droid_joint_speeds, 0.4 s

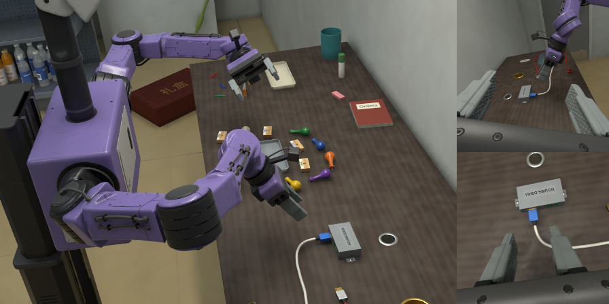R joints 116 41 65 125 44 80 64, 500 -98 118, 56 3 -83, 6 -100 0, 45. L joints 159 91 22 115 11 -65 88, 452 221 273, 18 -98 -7, -91 -14 -40, 94. Torso joints 652. Camera 370 -1193 1009, -1 83 -55, 99 -6 -10

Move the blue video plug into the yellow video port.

done
